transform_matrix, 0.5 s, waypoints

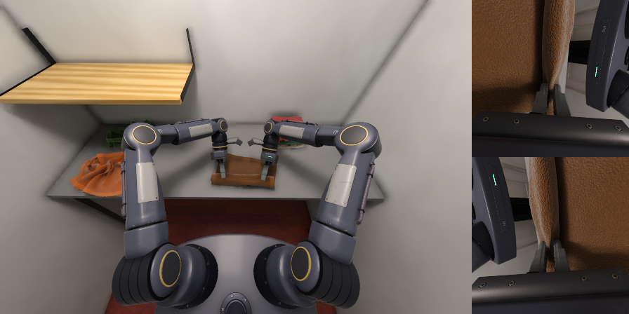R 419 -125 841, -65 18 -74, 75 -5 -66, 11. L 430 56 842, -66 -10 -74, -75 5 66, 9. Base. Head 0 52. Camera 49 0 1468, 61 0 -79, 0 -100 0
right matrix: 0.155 0.747 -0.646 0.419 0.982 -0.046 0.181 -0.125 0.105 -0.663 -0.741 0.841; gripper: 0.011
left matrix: 0.028 -0.748 -0.663 0.430 -0.994 0.050 -0.098 0.056 0.106 0.662 -0.742 0.842; gripper: 0.009
base: 0.000 0.000 0.000
head: 0.000 0.908

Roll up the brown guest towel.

right matrix: 0.169 0.656 -0.736 0.431 0.981 -0.041 0.189 -0.126 0.094 -0.754 -0.650 0.833; gripper: 0.007
left matrix: 0.042 -0.656 -0.753 0.443 -0.995 0.042 -0.093 0.057 0.093 0.753 -0.651 0.833; gripper: 0.006
head: 0.002 0.906
